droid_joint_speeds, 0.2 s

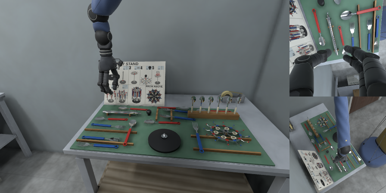R joints 97 13 -128 90 -53 7 2, 778 -15 192, -1 0 -100, -97 25 1, 34, tips 0 -29 176, 15 27 178, -15 27 178. Torso joints 908. Base. Camera 76 -320 504, 88 16 -44, 15 -99 -5

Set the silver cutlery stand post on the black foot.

[-0.35, 0.11, 0.06, -0.34, -0.03, -0.13, -1.02, 0.78, 0.000, 0.000, 0.000, 0.000, 0.000, 0.000, 0.000, 0.000, 0.000, -0.033, 0.000, 0.000, 0.00]
